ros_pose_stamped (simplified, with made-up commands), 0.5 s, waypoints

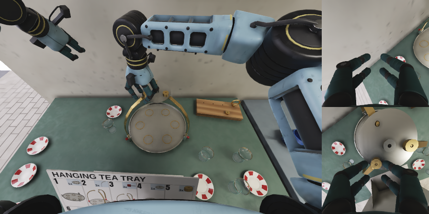R 442 69 301, 0 0 -100, -46 -89 0, 31, tips 19 -23 131, 19 23 131, -19 21 130, -19 -21 130. L 579 327 409, 64 0 -77, -54 -71 -45, 21, tips 19 18 131, 19 -18 131, -19 -18 131, -19 18 131. Base. Head 0 52. Camera 129 2 633, 61 0 -79, 0 -100 0
right_pose: {position: {x: 0.4420, y: 0.0688, z: 0.3007}, orientation: {x: -0.971, y: 0.238, z: -0.001, w: 0.001}}
right_gripper: {position: 0.0306}
right_thumb: {thumb_x: 0.0187, thumb_y: -0.0234, thumb_z: 0.1307}
right_index: {index_x: 0.0186, index_y: 0.0234, index_z: 0.1308}
right_middle: {middle_x: -0.0186, middle_y: 0.0213, middle_z: 0.1304}
right_ring: {ring_x: -0.0186, ring_y: -0.0213, ring_z: 0.1304}
left_pose: {position: {x: 0.5793, y: 0.3272, z: 0.4088}, orientation: {x: -0.868, y: 0.360, z: -0.315, w: 0.131}}
left_gripper: {position: 0.0205}
left_thumb: {thumb_x: 0.0191, thumb_y: 0.0185, thumb_z: 0.1310}
left_index: {index_x: 0.0186, index_y: -0.0182, index_z: 0.1312}
left_middle: {middle_x: -0.0186, middle_y: -0.0183, middle_z: 0.1306}
left_ring: {ring_x: -0.0186, ring_y: 0.0176, ring_z: 0.1308}
base: {forward: 0.0000, left: 0.0000, turn_left: 0.000}
head: {pan: -0.001, tilt: 0.909}

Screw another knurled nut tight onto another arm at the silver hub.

right_pose: {position: {x: 0.4393, y: 0.0636, z: 0.3002}, orientation: {x: -0.997, y: 0.074, z: 0.000, w: 0.000}}
right_gripper: {position: 0.0303}
right_thumb: {thumb_x: 0.0183, thumb_y: -0.0237, thumb_z: 0.1306}
right_index: {index_x: 0.0186, index_y: 0.0229, index_z: 0.1308}
right_middle: {middle_x: -0.0186, middle_y: 0.0225, middle_z: 0.1308}
right_ring: {ring_x: -0.0186, ring_y: -0.0228, ring_z: 0.1311}
left_pose: {position: {x: 0.5792, y: 0.3273, z: 0.4088}, orientation: {x: -0.869, y: 0.360, z: -0.315, w: 0.131}}
left_gripper: {position: 0.0207}
left_thumb: {thumb_x: 0.0191, thumb_y: 0.0186, thumb_z: 0.1311}
left_index: {index_x: 0.0186, index_y: -0.0189, index_z: 0.1313}
left_middle: {middle_x: -0.0186, middle_y: -0.0189, middle_z: 0.1306}
left_ring: {ring_x: -0.0186, ring_y: 0.0176, ring_z: 0.1309}
base: {forward: 0.0000, left: -0.0001, turn_left: 0.000}
